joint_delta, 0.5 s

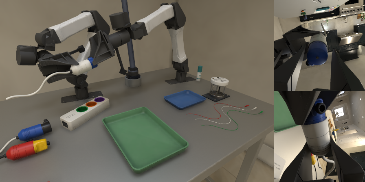R joints -65 -37 146 58 8 22, 254 -311 205, 91 39 -13, 18 -8 98, 41. L joints 75 19 94 -10 96 -21, 237 -254 213, 34 -91 -24, 90 24 36, 56. Camera 856 -334 386, -83 35 -43, 38 92 0

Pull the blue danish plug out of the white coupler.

R500500500500500500490 L501488517493505500500
